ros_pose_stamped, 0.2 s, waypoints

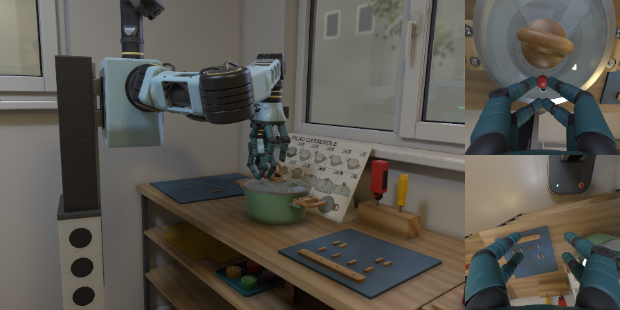R 354 -279 289, 0 0 -100, 0 100 0, 65, tips 19 -41 131, 19 40 131, -19 40 131, -19 -40 131. L 476 2 165, 8 2 -100, 24 -97 0, 11, tips 19 13 130, 19 -14 131, -19 -5 127, -19 6 128. Base. Camera -91 -1147 446, 37 92 -16, 93 -37 1
right_pose: {position: {x: 0.3545, y: -0.2795, z: 0.2893}, orientation: {x: 0.001, y: -1.000, z: 0.000, w: 0.001}}
right_gripper: {position: 0.0648}
right_thumb: {thumb_x: 0.0186, thumb_y: -0.0405, thumb_z: 0.1310}
right_index: {index_x: 0.0186, index_y: 0.0404, index_z: 0.1309}
right_middle: {middle_x: -0.0186, middle_y: 0.0403, middle_z: 0.1308}
right_ring: {ring_x: -0.0186, ring_y: -0.0400, ring_z: 0.1306}
left_pose: {position: {x: 0.4765, y: 0.0015, z: 0.1652}, orientation: {x: -0.992, y: -0.123, z: -0.039, w: 0.004}}
left_gripper: {position: 0.0110}
left_thumb: {thumb_x: 0.0186, thumb_y: 0.0129, thumb_z: 0.1303}
left_index: {index_x: 0.0186, index_y: -0.0143, index_z: 0.1306}
left_middle: {middle_x: -0.0186, middle_y: -0.0053, middle_z: 0.1272}
left_ring: {ring_x: -0.0186, ring_y: 0.0059, ring_z: 0.1275}
base: {forward: 0.0000, left: 0.0000, turn_left: 0.000}

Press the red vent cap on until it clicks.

right_pose: {position: {x: 0.3546, y: -0.2795, z: 0.2892}, orientation: {x: 0.001, y: -1.000, z: 0.001, w: 0.001}}
right_thumb: {thumb_x: 0.0186, thumb_y: -0.0407, thumb_z: 0.1310}
right_index: {index_x: 0.0186, index_y: 0.0407, index_z: 0.1309}
right_middle: {middle_x: -0.0186, middle_y: 0.0406, middle_z: 0.1308}
right_ring: {ring_x: -0.0186, ring_y: -0.0404, ring_z: 0.1306}
left_pose: {position: {x: 0.4607, y: -0.0026, z: 0.1736}, orientation: {x: -0.992, y: -0.123, z: -0.017, w: 0.002}}
left_gripper: {position: 0.0000}
left_thumb: {thumb_x: 0.0186, thumb_y: 0.0009, thumb_z: 0.1252}
left_index: {index_x: 0.0186, index_y: 0.0057, index_z: 0.1216}
left_middle: {middle_x: -0.0186, middle_y: 0.0047, middle_z: 0.1222}
left_ring: {ring_x: -0.0186, ring_y: -0.0052, ring_z: 0.1224}
